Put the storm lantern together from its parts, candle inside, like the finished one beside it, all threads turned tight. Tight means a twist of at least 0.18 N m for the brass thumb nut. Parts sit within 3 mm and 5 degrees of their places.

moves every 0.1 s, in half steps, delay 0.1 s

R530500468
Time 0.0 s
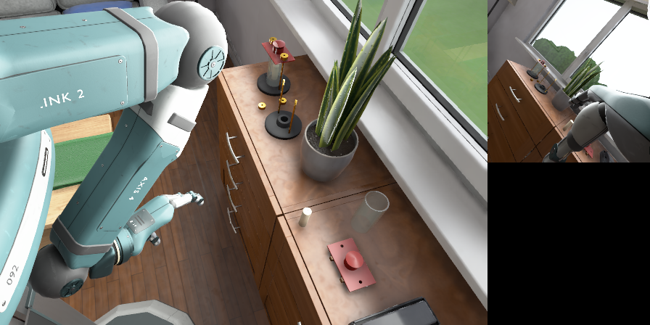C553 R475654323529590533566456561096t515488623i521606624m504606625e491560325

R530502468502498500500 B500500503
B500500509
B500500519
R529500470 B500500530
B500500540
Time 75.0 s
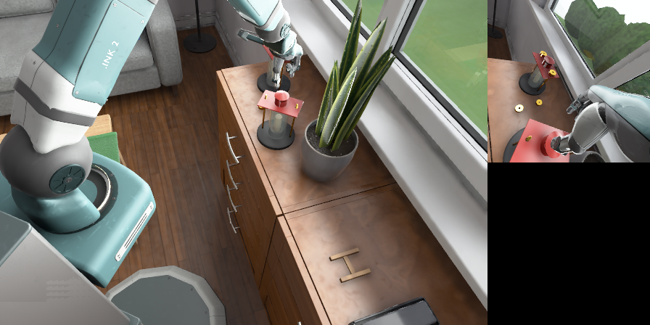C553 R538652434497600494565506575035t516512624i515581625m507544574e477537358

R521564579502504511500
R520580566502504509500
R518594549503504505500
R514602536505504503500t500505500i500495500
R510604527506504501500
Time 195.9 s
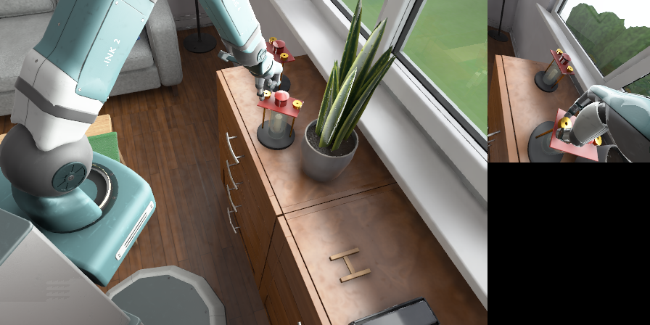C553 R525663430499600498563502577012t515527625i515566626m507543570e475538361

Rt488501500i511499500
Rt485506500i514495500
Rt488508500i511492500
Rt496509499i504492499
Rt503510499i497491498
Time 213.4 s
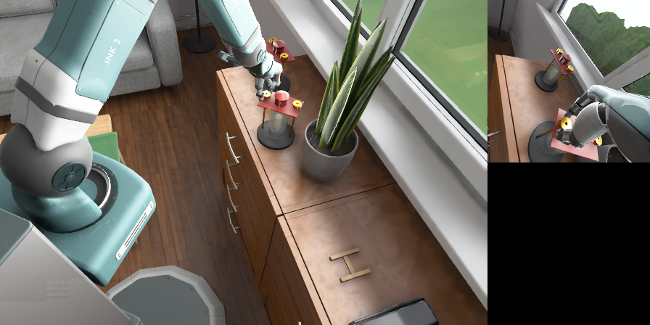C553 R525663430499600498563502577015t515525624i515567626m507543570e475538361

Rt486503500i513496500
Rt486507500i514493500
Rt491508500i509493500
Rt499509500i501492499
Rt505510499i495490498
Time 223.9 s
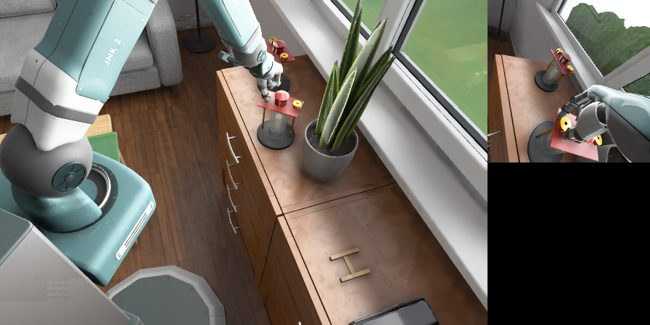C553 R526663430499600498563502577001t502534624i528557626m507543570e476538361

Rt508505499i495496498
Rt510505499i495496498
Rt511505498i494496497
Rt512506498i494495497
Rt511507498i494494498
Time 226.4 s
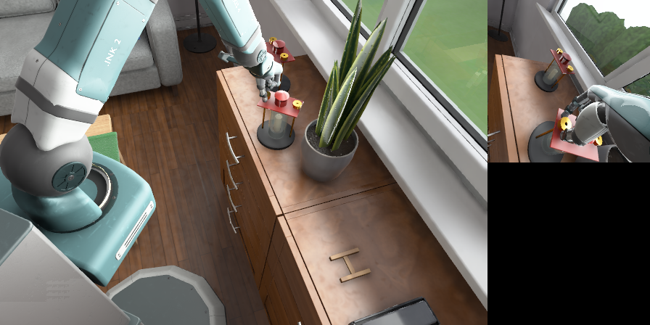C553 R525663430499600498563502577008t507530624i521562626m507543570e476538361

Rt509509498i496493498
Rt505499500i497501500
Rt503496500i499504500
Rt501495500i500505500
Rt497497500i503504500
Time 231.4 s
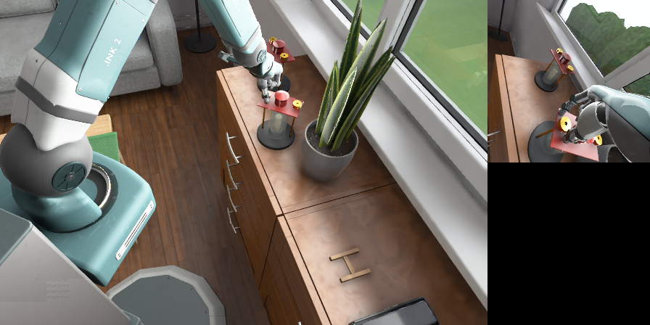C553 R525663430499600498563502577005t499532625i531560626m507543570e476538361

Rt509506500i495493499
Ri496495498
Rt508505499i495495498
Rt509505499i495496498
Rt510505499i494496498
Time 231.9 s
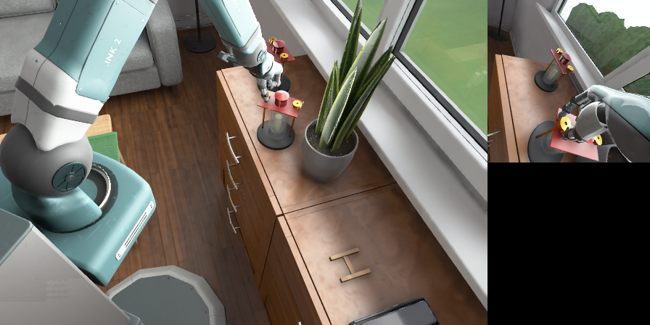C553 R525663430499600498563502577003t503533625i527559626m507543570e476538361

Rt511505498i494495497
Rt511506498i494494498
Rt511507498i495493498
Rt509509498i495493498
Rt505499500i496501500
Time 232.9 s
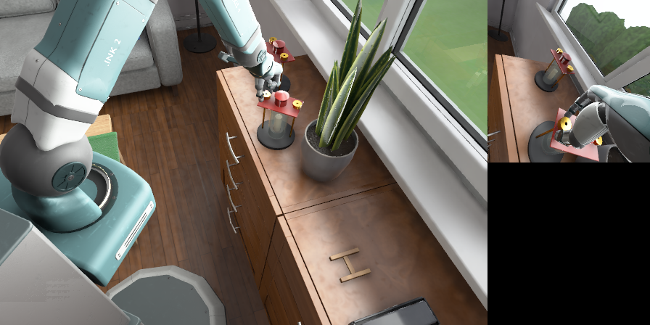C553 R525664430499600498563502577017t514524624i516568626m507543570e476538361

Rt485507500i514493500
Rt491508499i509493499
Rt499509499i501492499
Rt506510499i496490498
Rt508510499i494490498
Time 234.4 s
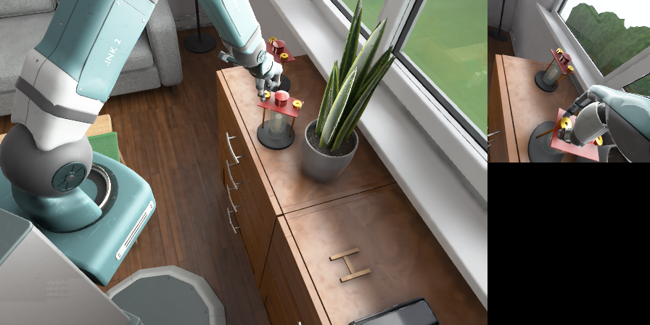C553 R525664430499600498563502577010t513529625i517564626m507543570e476538361

Rt502500499i499500499
Rt501495500i499505500
hold
hold
hold
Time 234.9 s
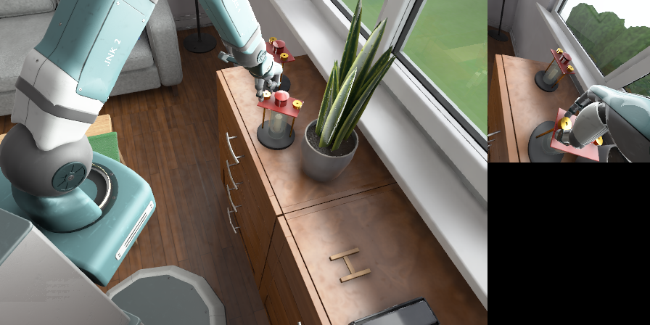C553 R525664430499600498563502577016t515524625i515568626m507543570e476538361

hold
hold
Rm500500502
Ri500501500m499499503
Rm499500502
Ri500502500m499500502
Rm500501502
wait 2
R506500491502500500500
R508502490i500499499
hold
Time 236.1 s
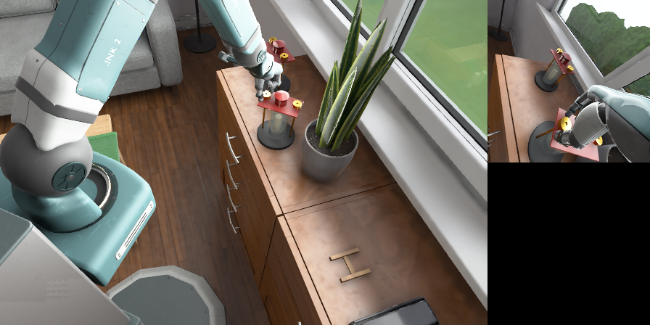C553 R525664430499600498564502577018t515524625i515571626m506544574e476538361

hold
hold
Rt500504500i500497500
Rt500506500i500496500
hold
Rt500505500i500496500
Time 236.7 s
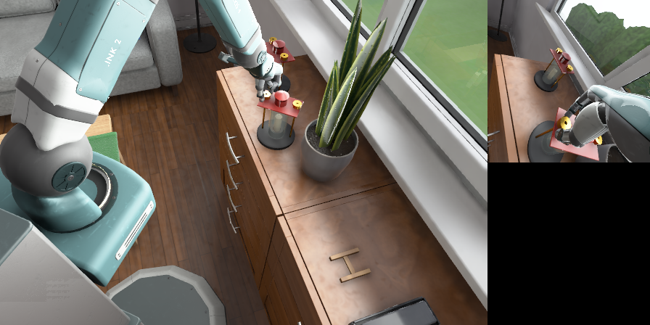C553 R526664430499600498564502577013t515527625i515567625m506544574e476539361

Rt500500499i500496500
Ri500496500
Rt500504499i500499500
Rt500509499i500496499m500500498
Rt501511498i501494498m500500497
Rm500500497
Rt500509498i501493498m500500497
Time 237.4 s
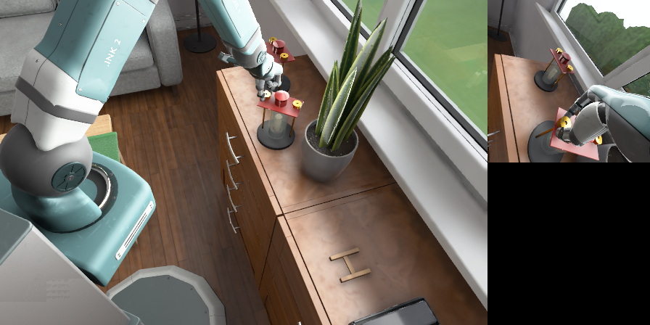C553 R526664430499600498564502577010t515529625i515565625m506544573e476539361

Rm500500497
Rm500500497
Rm500500497
hold
Rm500500497
hold
Rm500500497
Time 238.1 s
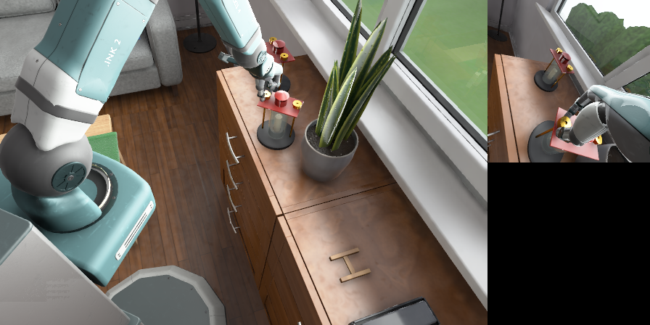C553 R526664430499600498564502577010t515529625i515564625m507544567e476539361

hold
hold
Rm500501498
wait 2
Rt501505499i501495499m500499502
Rt500497500i500503500m500499503
Rt499495500i501505500m500499504
Rt494497500i505504500
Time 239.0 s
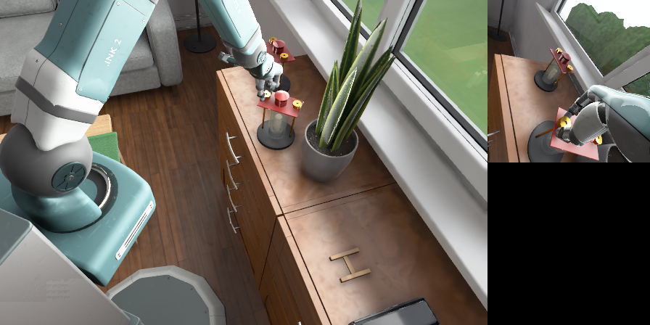C553 R526664430499600498564502577011t516529625i515565625m507544564e476539361

Rt488501500i511500500m500500502
Rt485506500i514495500m500500502
Rt489508500i511492500
Rt496508500i504492500m500500502
Rt504510499i498491498
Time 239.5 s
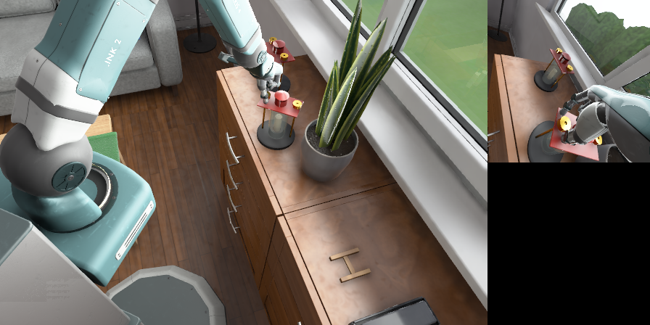C553 R526664430499600498564502577009t501530625i530564625m507544568e476539361

Rt508510499i494490498
Rt509506500i495493498
Ri495494498
Rt508505499i495495498m500500501
Rt510505499i495495498
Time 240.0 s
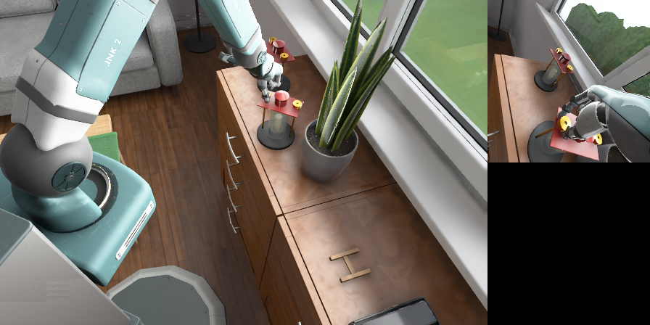C553 R526664430499600499564502577002t502534625i527558625m507544569e476539361

Rt511506498i494495497
Rt512506498i494495497
Rt512508497i494494497
Rt511509498i495493498
Rt509510497
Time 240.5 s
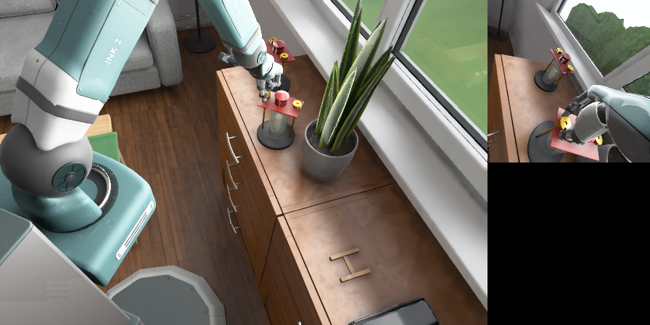C553 R526664430499600498564502577009t510530625i520563625m507544570e476539361

Rt505500500i497501500
Rt503497500i498504500
Rt502496500i499505500
Rt498497500i502504500
Rt490500500i508501500
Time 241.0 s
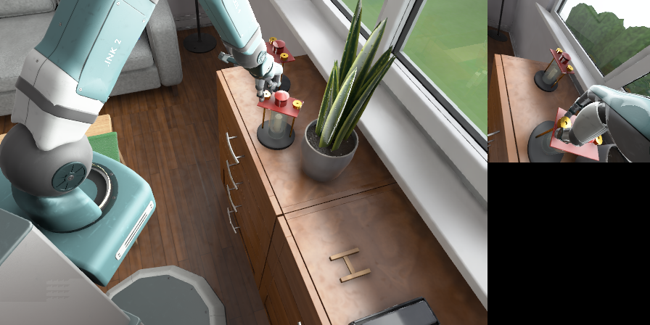C553 R526664430499600498564502577014t517527625i515567625m507544570e476539361

Rt485504500i514496500
Rt485507500i514493500
Rt492508499i508492499
Rt500510499i500491499
Rt506511499i495490498
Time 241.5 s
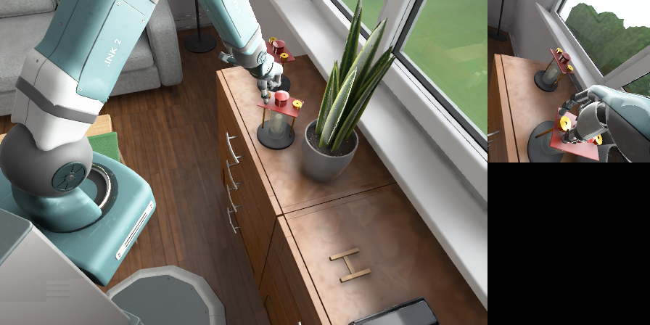C553 R526664430499600498564502577008t500531625i531563625m507544570e476539361

Rt507509499i494491498
Rt508506499i495494498
Rt509505499i496495498
Rt509505499i495495498
Rt511505499i495495498
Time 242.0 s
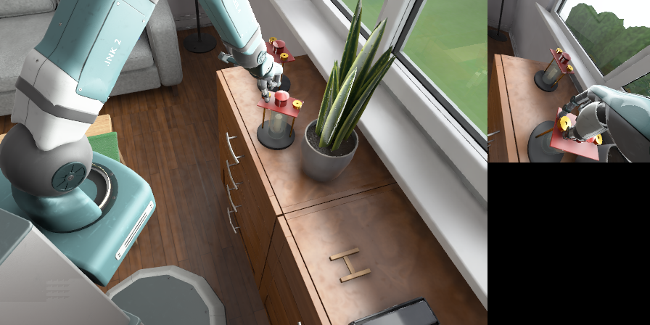C553 R526664430499600498564502577002t502534625i527559625m507544570e476539361

Rt512506498i494495497
Rt512507498i493494497
Rt512508497i494493497
Ri496492498
Rt508510497
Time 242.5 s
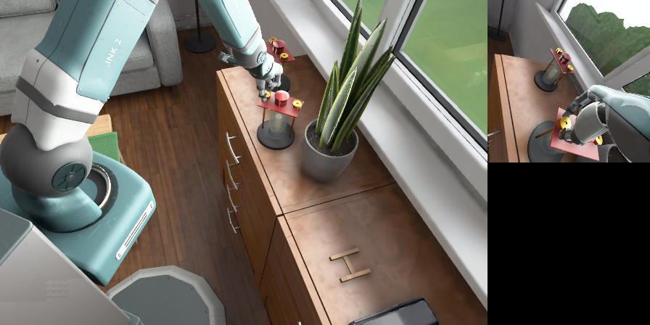C553 R526664430499600498564502577009t511529625i518563625m507544570e476539361

Rt503499500i498503500
Rt503496500i499505500
Rt500496500
Rt494498500i506503500
Rt486502500i512498500
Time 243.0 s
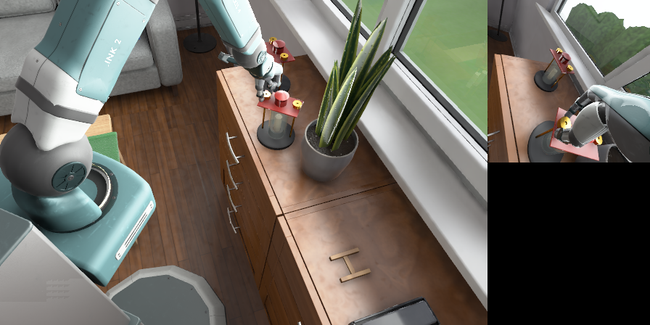C553 R526664430499600498564502577015t517526625i515568625m507544570e476539361

Rt484506500i515494500
Rt488508500i510492500
Rt497509500i503492499
Rt505510499i497491498
Rt508511499i494490498
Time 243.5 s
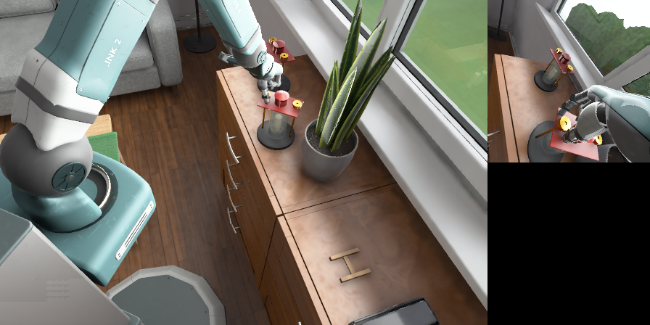C553 R526664430499600498564502577005t499532625i531561625m507544570e476539361

Rt508506500i495494499
Rt508505499
Rt509505499i496495497
Rt510505498i495495497
Rt511506498i494495497
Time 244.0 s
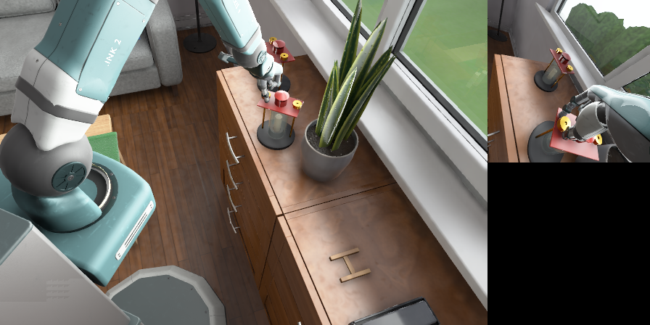C553 R526664430499600499564501577003t503534625i527559626m507544570e476539361

Rt512506498i493495498
Rt512508498i494494498
Rt511509498i495493498
Rt509510498
Rt505500500i497502500
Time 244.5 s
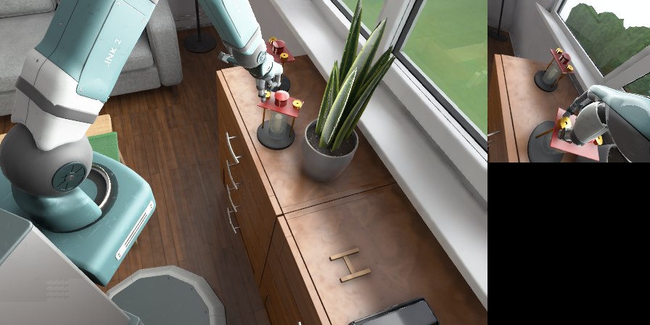C553 R526664430499600499564501577009t512529625i517563625m507544570e476539361

Rt504497500i499505500
R508500492502500500500t502496500i499505500
Rt496497500i503503500
R506502491t489500500i510500500
Rt484505500i514495500
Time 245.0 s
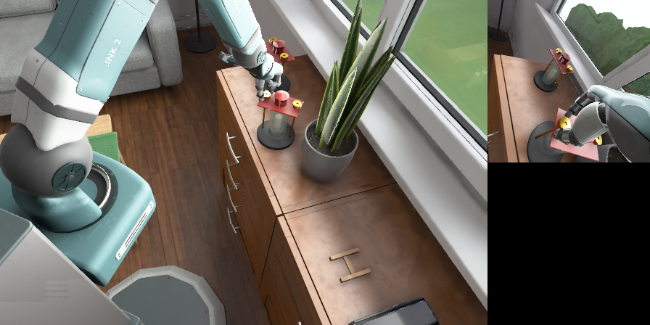C553 R526664430500600499564501577015t516526625i516568625m507544570e476539361

Rt486508499i513493499
Rt494509499i506492499
Rt502510499i499491498
Rt507510499i495490498
Rt509506500i495493499
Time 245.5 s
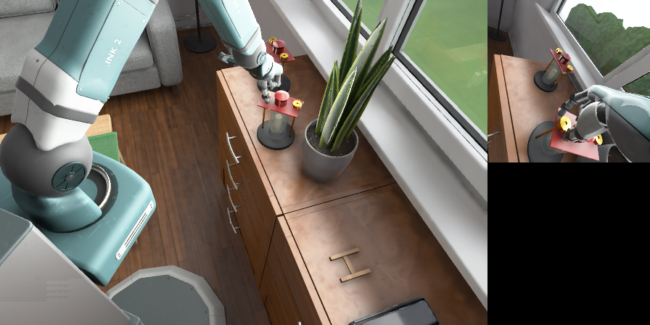C553 R526664430500600499564501577002t500534625i530559625m507544570e476539361

hold
Rt508505499i495495498
Rt509505499i495496498
Rt511505499i494496498
Rt512506498i494496497
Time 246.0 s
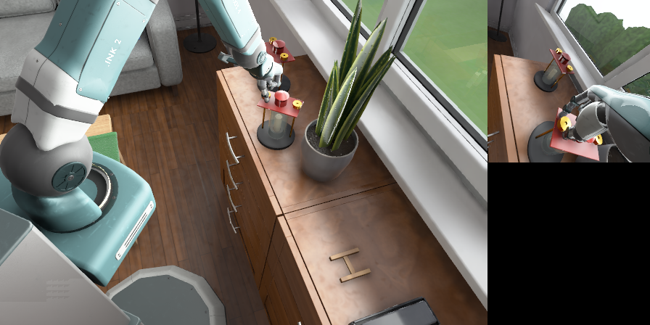C553 R526664430500600499564501577003t503534624i526559625m507544570e476539361

Rt513507498i494495498
Rt513508498i494494498
hold
Rt508500500i497502500
Rt506497500i498504500
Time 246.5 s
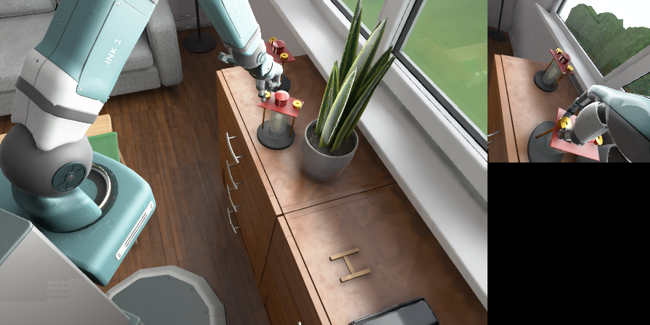C553 R526664430500600499564501577009t511530625i517563625m507544570e476539361

Rt504496500i498505500
Rt500497500i501504500
Rt492499500i507501500
Rt486503500i513497500
Rt484507500i514493500
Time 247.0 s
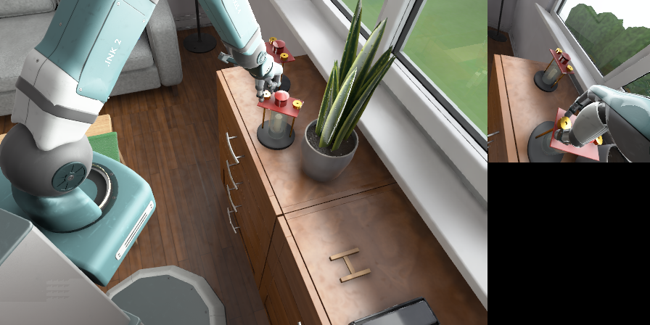C553 R526664430500600499564501577016t514525625i517568625m507544570e476539361

Rt490508499i509493499
Rt499510499i502492499
Rt506511499i496491498
Rt508510499i494490498
Rt508506500i496494499
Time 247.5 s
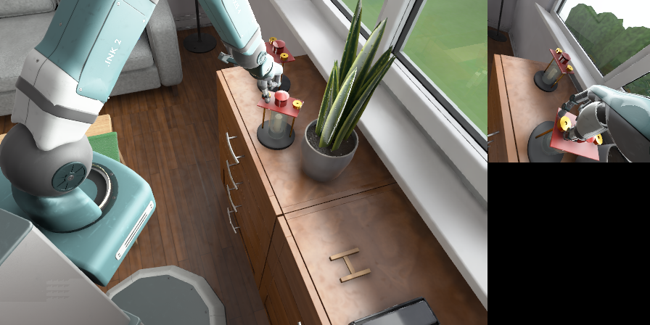C553 R526664430500600499564501577001t501535625i529558625m507544570e476539361

Rt508505499i496495498
Rt509504499i495495498
Rt511505499i495496498
Rt512505499i494496498
Rt513506498i493496497
